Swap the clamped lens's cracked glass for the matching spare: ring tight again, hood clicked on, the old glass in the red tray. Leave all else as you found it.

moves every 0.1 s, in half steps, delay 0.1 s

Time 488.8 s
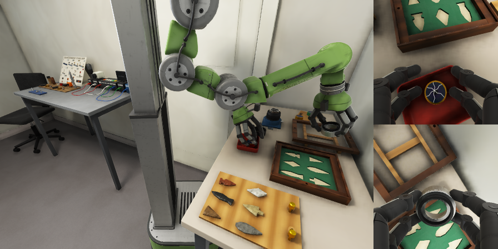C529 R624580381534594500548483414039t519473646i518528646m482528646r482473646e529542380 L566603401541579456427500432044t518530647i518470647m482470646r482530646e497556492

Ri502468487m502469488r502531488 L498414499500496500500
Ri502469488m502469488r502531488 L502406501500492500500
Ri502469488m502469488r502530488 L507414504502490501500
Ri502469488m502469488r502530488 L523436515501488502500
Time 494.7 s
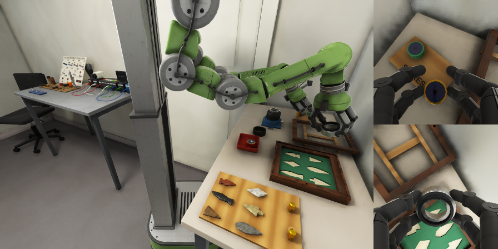C529 R624580381534594500548483414039t519473646i518528646m482528646r482473646e528542380 L652598457561579497494500400030t518523646i518477646m482475647r482525647e538553473

Ri502469488m502469488r502530488 L490472499
Ri502469488m502469488r502530488 L480458498r500494498
Ri502469488m502469488r502530488 L468454496500504500500m500506498
Ri502469488m502469488r502530488 L458454495500506500500
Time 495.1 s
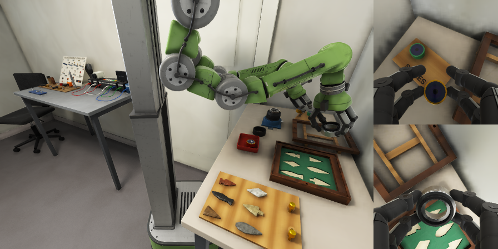C529 R624580381534594500548483414039t519473646i518528646m482528646r482473646e528542380 L649592456561579497494500400030t518523646i518477646m482475647r482524647e536552473

Ri502469488m502469488r502530488 L448456492500506500500r500494498
Ri502469488m502469488r502530488 L440462492500506500500m500507498
Ri502469488m502469488r502530488 L434468490500506500500r500493498e451498508
Ri502469488m502469488r502530488 L431476492499506502500e446498511
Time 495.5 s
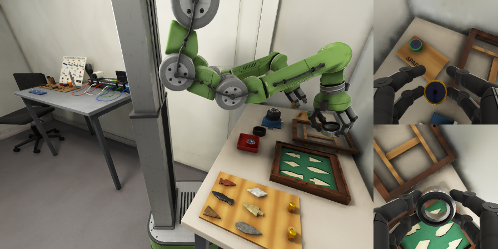C529 R624580381534594500548483414039t519473646i518528646m482528646r482473646e528542380 L638584455561579494490500401030t518523646i518477646m482476647r482524647e528552474

Ri502469488m502469488r502530488 L428482490500506500500e444500512
Ri502469488m502469488r502530488 L421492491500506500500r500492498e438504512
Ri502469488m502469488r502530488 L417494489500506500500m500508498e432502517
Ri502469488m502469488r502530488 L424500489
